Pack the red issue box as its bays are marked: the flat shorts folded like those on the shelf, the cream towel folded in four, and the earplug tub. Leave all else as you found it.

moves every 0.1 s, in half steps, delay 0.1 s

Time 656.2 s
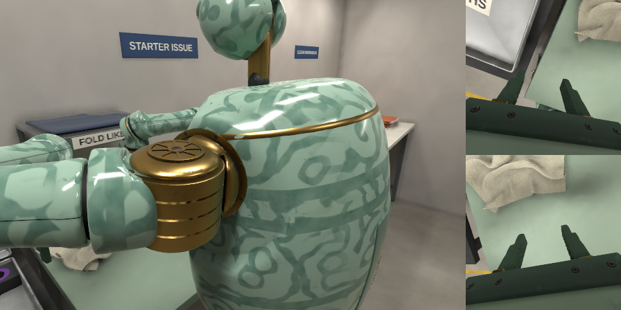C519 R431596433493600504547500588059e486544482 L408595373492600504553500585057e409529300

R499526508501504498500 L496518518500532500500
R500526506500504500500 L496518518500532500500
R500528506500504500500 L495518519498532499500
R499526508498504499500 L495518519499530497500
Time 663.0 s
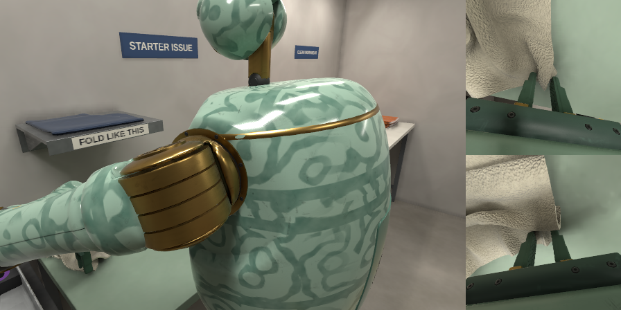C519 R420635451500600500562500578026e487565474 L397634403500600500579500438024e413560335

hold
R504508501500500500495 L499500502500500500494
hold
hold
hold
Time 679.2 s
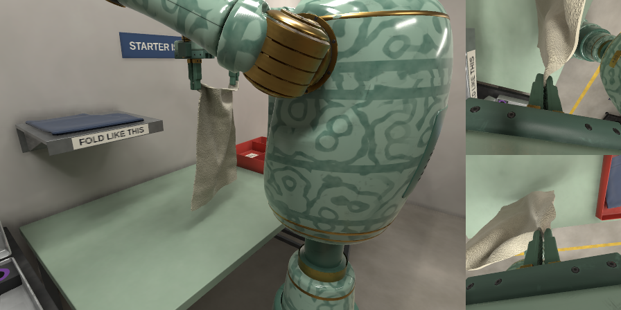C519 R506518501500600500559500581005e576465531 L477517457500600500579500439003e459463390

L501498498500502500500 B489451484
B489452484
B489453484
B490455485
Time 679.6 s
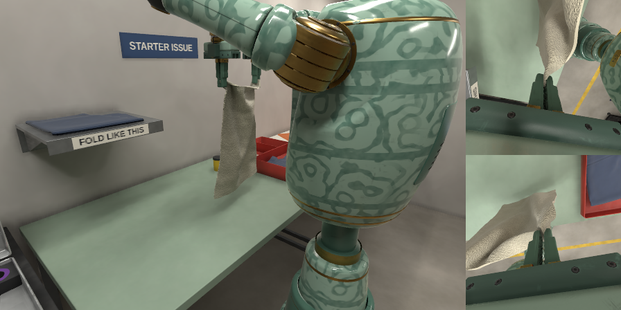C519 R526518518500600500563500578005e597465545 L495517475500600500576500434003e474463409

B490457486
B491460487
B492464488
B493466489
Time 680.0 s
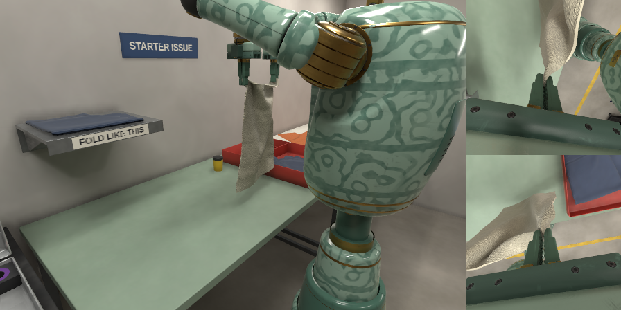C519 R545518532500600500566500575005e615465555 L512517490500600500573500431003e487463425

B494471490
B494476492
B495479493
B497484495
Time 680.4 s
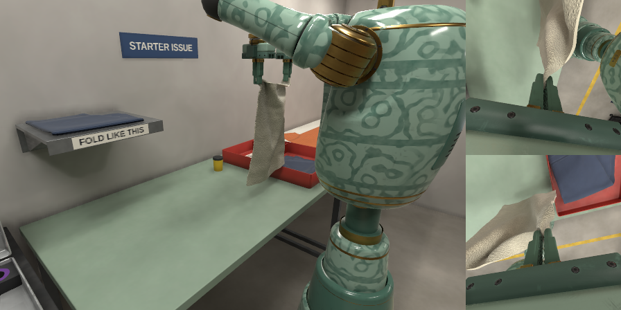C519 R556518540500600500568500574005e625465560 L522517499500600500571500430003e494463433

B498489496
R498500499 B499494498
hold
hold
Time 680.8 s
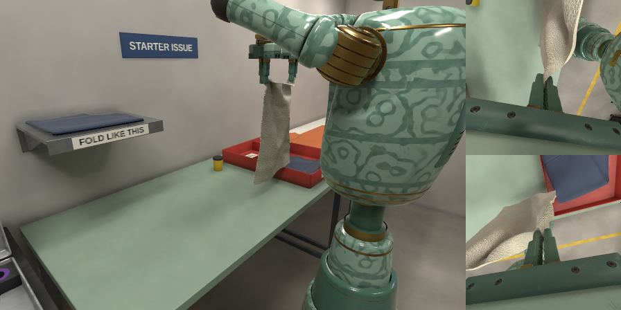C519 R561518544500600500569500573005e631465563 L527517503500600500570500429003e498463437

hold
hold
hold
hold
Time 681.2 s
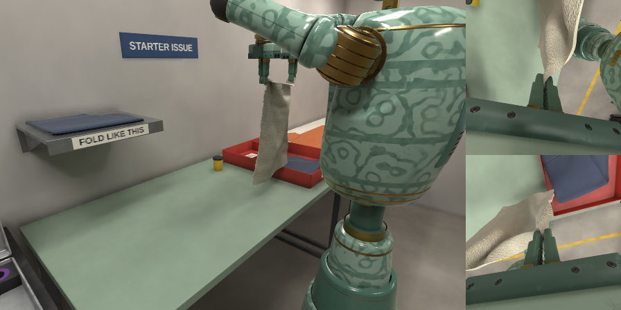C519 R561518544500600500569500573005e631465563 L526517503500600500570500429003e498463437

hold
hold
hold
hold
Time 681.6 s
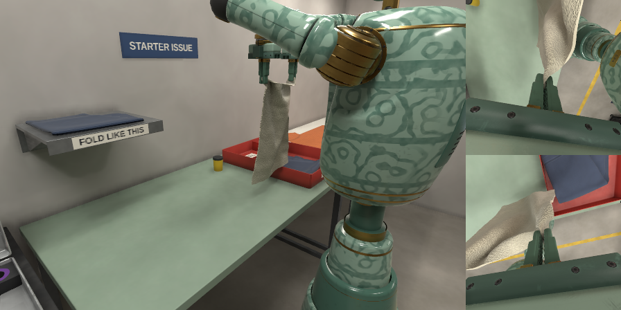C519 R561518544500600500569500573005e631465563 L526517503500600500570500429003e498463437

hold
hold
hold
hold
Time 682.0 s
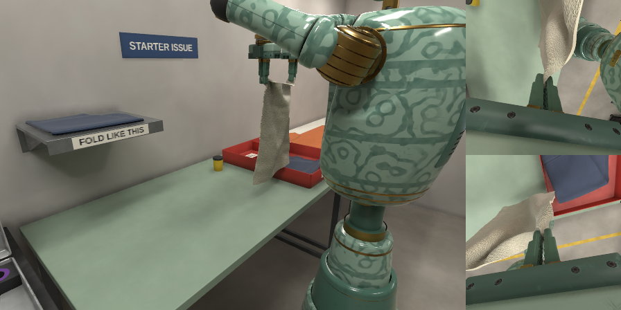C519 R561518544500600500569500573005e631465563 L526517503500600500570500429003e498463437

hold
hold
hold
hold
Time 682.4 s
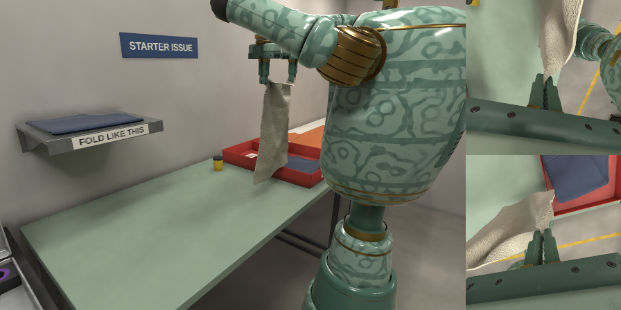C519 R561518544500600500569500573005e631465563 L526517503500600500570500429003e498463437

hold
hold
hold
hold
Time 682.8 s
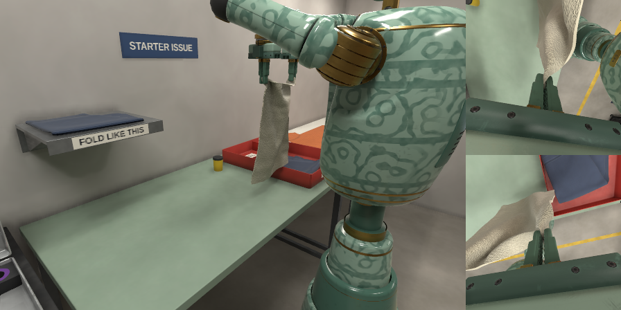C519 R561518544500600500569500573005e631465563 L526517503500600500570500429003e498463437

hold
hold
hold
hold
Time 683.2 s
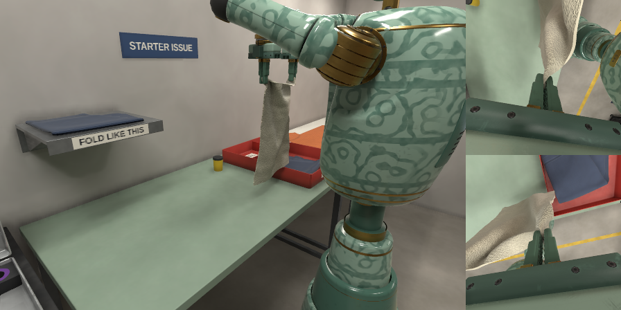C519 R561518544500600500569500573005e631465563 L526517503500600500570500429003e498463437

hold
hold
hold
hold
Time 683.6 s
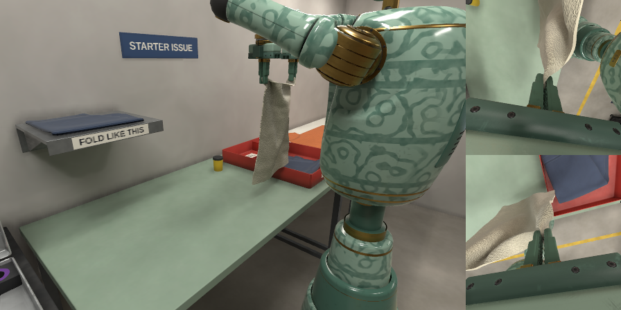C519 R561518544500600500569500573005e631465563 L526517503500600500570500429003e498463437

hold
hold
hold
R502500488 L500500487
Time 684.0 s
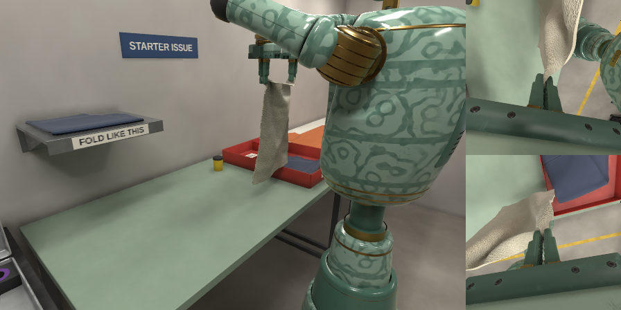C519 R561518544500600500569500573005e631465563 L526517503500600500570500429003e498463437

R502500477 L498500476500500500500
R500498466 L496502464500498500500
R500500460500498500500 L496502458
R501500456 L498502454500498500500
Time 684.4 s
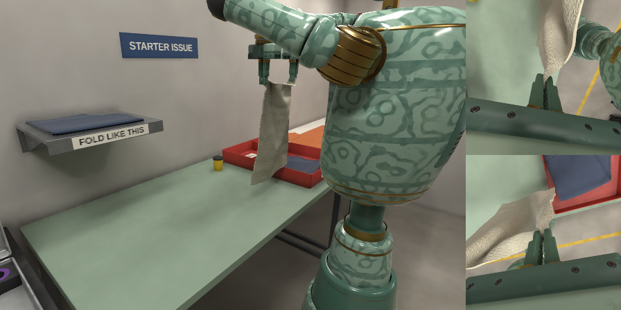C519 R561518537500600500568500573005e629463563 L526517497500600501571501430003e495463431

R501500456 L498502454498498499500
R503500458500498500500 L496502454498498499500
R501500458 L495502456498498499500
R501500458 L495502456500498500500
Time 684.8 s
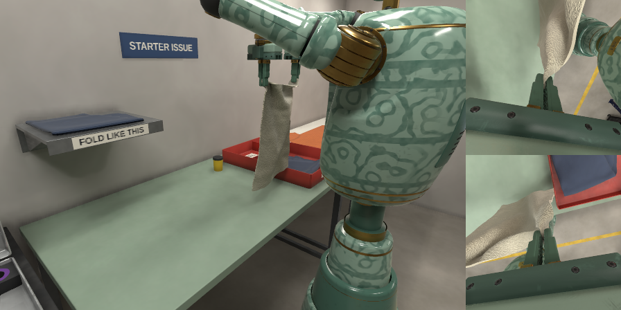C519 R561518528500600500567500574005e626461561 L525518487500600500572500431003e492462423

R501500456 L495502456500496500500
R501500456498498499500 L498502454
R503500456 L498504454498498499500
R503500456 L497504456498498499500
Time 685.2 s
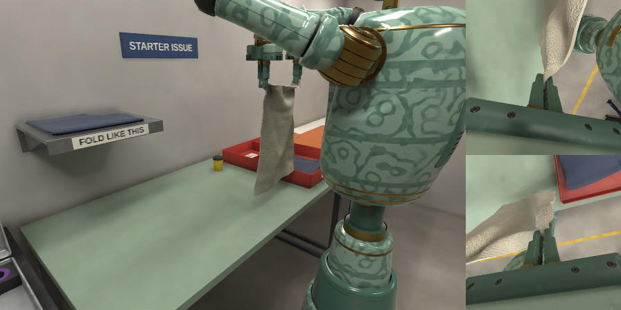C519 R561518519500600500567500575005e622458558 L524519478500600501574501433003e490462414

R502500460500498500500 L496502458
R502500467 L498500465500498500500
R500500477 L499500474
R500500487
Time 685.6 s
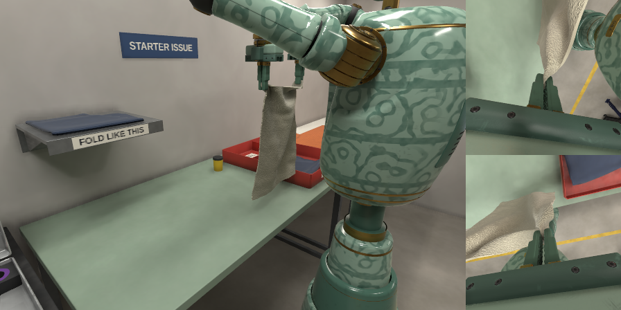C519 R561519513500600500566500575005e619456557 L523519471500600501575501434003e489463408

L501500498
hold
hold
hold
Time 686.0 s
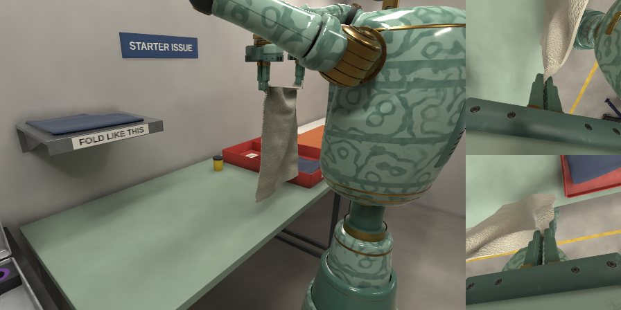C519 R561519512500600500566500575005e618456556 L523519470500600500575500434003e489463407

hold
hold
hold
hold
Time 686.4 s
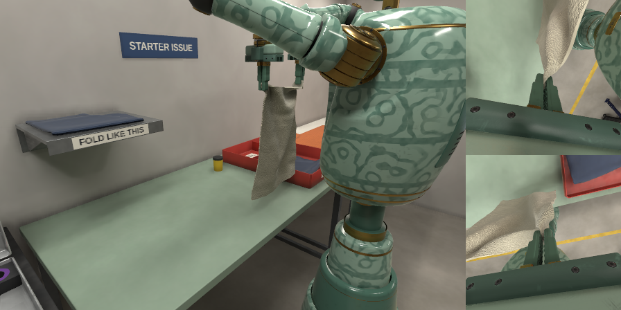C519 R561519512500600500566500575005e618456556 L523519470500600500575500434003e489463407

hold
hold
hold
hold
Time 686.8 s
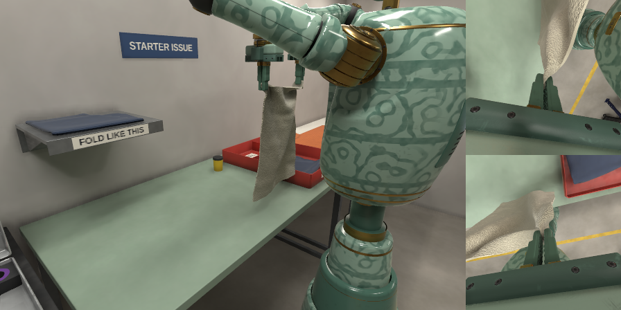C519 R561519512500600500566500575005e618456556 L523519470500600500575500434003e489463407

hold
hold
hold
hold
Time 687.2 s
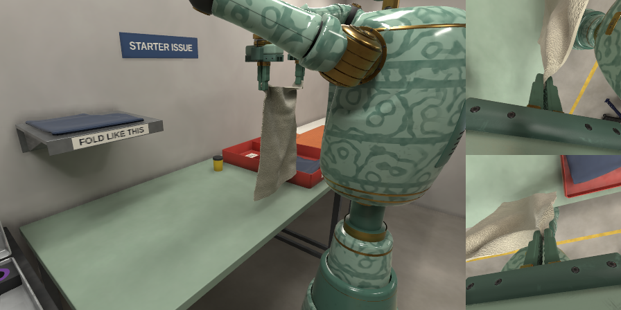C519 R561519512500600500566500575005e618456556 L523519470500600500575500434003e489463407

hold
hold
hold
hold
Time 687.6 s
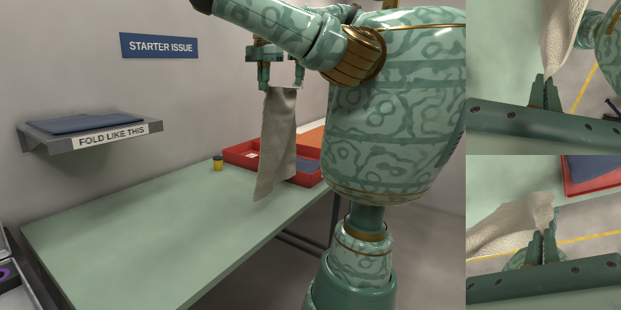C519 R561519512500600500566500575005e618456556 L523519470500600500575500434003e489463407

hold
hold
hold
hold
